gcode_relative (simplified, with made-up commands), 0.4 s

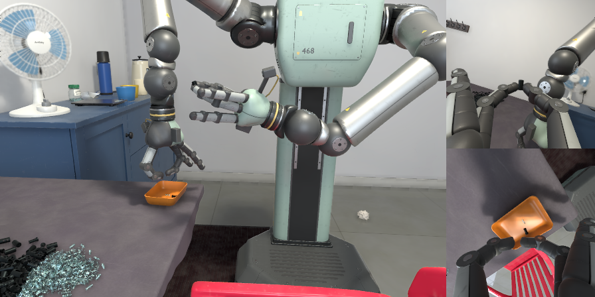R 415 -425 58, -1 1 -100, -79 61 1, 8, tips 0 -18 128, 23 99 133, 0 7 128, -23 100 131. L 499 -322 284, 17 -92 36, -97 -10 21, 6, tips 0 13 145, 23 -93 137, 0 -11 146, -23 -94 136. Camera 1146 -211 334, -96 -9 -26, -10 100 0

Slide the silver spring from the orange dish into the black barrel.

T1 G91 G1 X-7.6 Y0.8 Z-4.1 A0.6 B1.2 C27.3 S0.0
T1 M100 (thumb) 0.0 8.8 -4.6
T1 M100 (index) 0.0 -4.6 4.4
T1 M100 (middle) 0.0 -12.7 -7.7
T1 M100 (ring) 0.0 -5.5 3.3
T2 G91 G1 X0.0 Y0.0 Z0.0 A0.0 B0.0 C0.0 S0.0
